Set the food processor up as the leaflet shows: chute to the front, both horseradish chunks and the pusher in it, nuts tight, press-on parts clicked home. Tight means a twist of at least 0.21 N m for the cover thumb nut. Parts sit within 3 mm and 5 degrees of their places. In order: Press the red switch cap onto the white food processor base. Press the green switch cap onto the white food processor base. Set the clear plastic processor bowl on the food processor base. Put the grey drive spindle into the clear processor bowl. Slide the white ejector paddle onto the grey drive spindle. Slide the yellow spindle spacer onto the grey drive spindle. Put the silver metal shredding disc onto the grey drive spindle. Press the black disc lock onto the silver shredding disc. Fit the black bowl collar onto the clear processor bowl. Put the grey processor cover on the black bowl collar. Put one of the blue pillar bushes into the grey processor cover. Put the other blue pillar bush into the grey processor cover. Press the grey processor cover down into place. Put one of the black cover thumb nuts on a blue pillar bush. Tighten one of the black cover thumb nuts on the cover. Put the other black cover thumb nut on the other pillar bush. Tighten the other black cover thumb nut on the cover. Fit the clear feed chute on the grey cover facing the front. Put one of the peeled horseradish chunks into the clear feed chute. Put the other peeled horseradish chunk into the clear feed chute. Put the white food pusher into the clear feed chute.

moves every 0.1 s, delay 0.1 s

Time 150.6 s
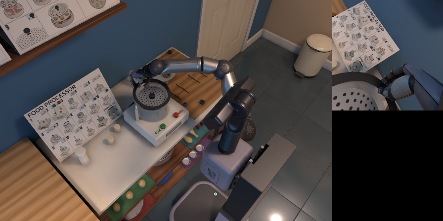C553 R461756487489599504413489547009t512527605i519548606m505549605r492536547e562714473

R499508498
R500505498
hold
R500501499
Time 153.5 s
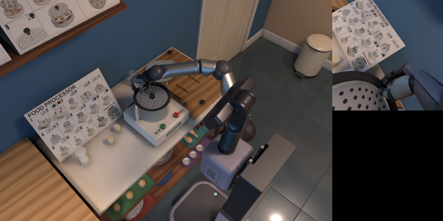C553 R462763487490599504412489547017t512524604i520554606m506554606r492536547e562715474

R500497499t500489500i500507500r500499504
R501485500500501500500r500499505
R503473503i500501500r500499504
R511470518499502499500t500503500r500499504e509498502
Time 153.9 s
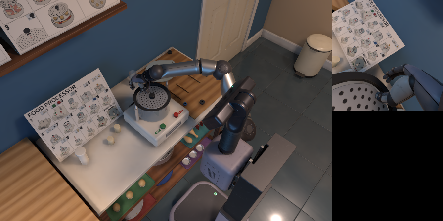C553 R462761487490599504413489548034t512514604i520561606m506561605r492535552e562714473

R520476534499504499500e515504507
R528491548499505498500t500504500e519510512
R533505555499505498500e521514514
R534516557499505498500e520517515
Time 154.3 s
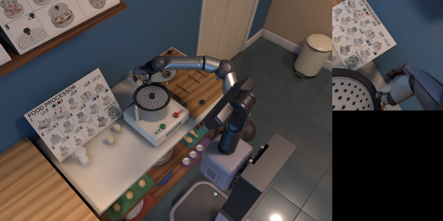C553 R469755500492600503415491552031t513518604i520561605m506561605r492534555e567716476

R534522557499506498500e518519514
R534526557499506498500
R533528556499506498500
R532530555499506498500
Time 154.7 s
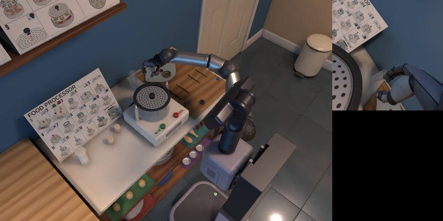C553 R478762516494600502417494556030t513518604i520561605m506561605r492534555e572722480

R532532553499506498500
R532534553499506498500
R531536552499505498500
R530538551500505498500
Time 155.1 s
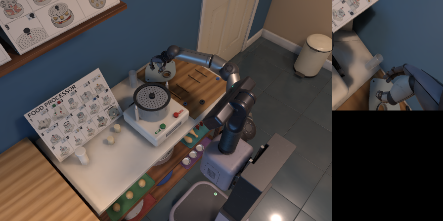C553 R488772534496600501421497561030t513518604i520561605m506561605r492534555e574729483

R529540549500505498500e492531508
R527543544500506498500e490533507
R523545538499506498500
R517542527500505498500
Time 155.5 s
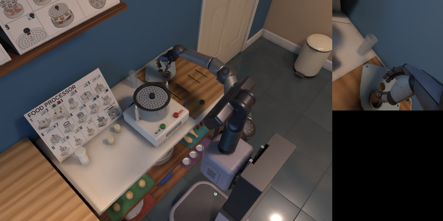C553 R498787551499600500425499566030t513518604i520561605m506561605r492534555e570739485

R511534517
R506522508
hold
R501503500500501500500
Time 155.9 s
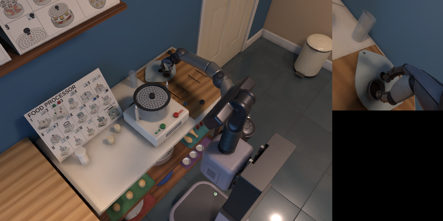C553 R500796556500600500427500568030t513518604i520561605m506561605r492534555e568744486

hold
hold
R500499499
hold
hold
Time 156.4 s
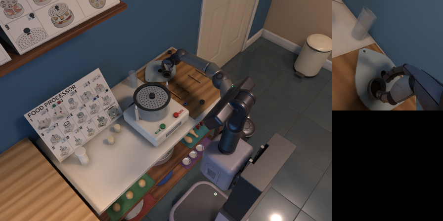C553 R500796556500600499427500569030t513518604i520561605m506561605r492534555e568745486

hold
Rt500491500i500509500m500508500
R500499499t500483500i500517500m500517500
R500505500t500482500i500518500m500518500
R500513501501499499500
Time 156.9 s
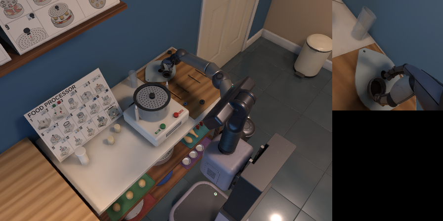C553 R500797556500600499427500569059t512504605i520576606m506576606r492534555e567745486

R500517501
R501517500
R500511499
hold
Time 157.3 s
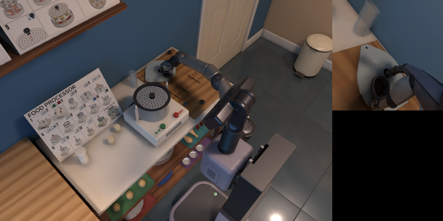C553 R501802556501600500427500568070t512498604i520580605m506581605r492534555e566747486

hold
R500500498
hold
hold
hold
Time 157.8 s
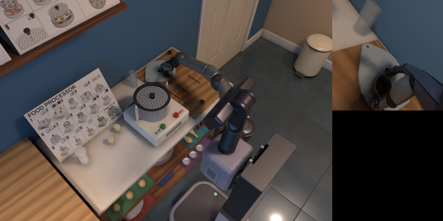C553 R500803556501600500427500568070t512498604i520580605m506581605r492534555e566748486

R500500499500501501500t500505500i500496500m499496500
Rt500512500i500488500m499488500
R501500498t500512500i500488500
R501499498t500512500i500489500m500495500
Rt500506500i500501500m500497499
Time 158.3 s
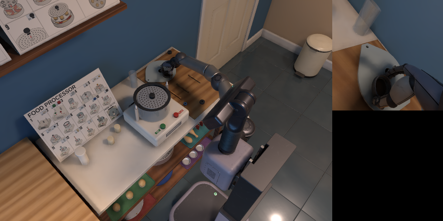C553 R500803556500600500427500569055t512505604i520570605m505575606r492534555e567748486

Rt501517499i500497500m500491498r500500498
Rt502527496i499491499m500485497
Rt502528495i499489499m500483497r500500497
Rt502529494i499487498m500481496
Rm500480496r500500498
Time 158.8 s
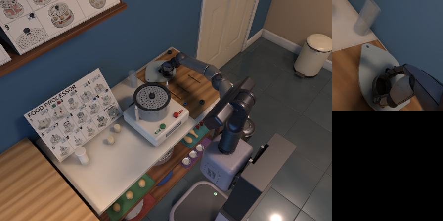C553 R501803556500600500427500569052t512508604i520569605m505576605r492534552e567747486

Rt503529494r500500498
R500497499r500500498
R500488499
R500476499r500500498
R499460496
